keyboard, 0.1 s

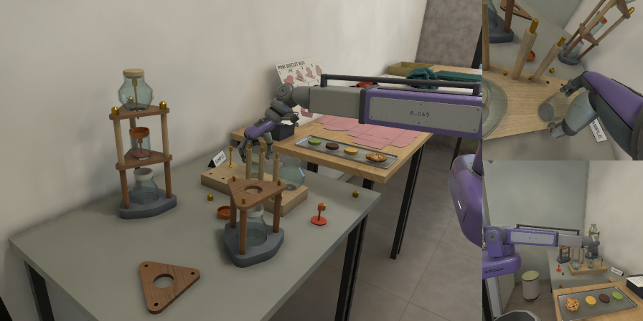R 60 480 1140, 0 100 0, -95 0 -32, 68, tips 15 6 122, 24 89 123, 6 89 123, -8 31 78, -18 33 70. Base. Camera 587, 1 40 92, 100 -2 0

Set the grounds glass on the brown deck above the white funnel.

> x9 index 0 -3 0 middle 0 -2 0
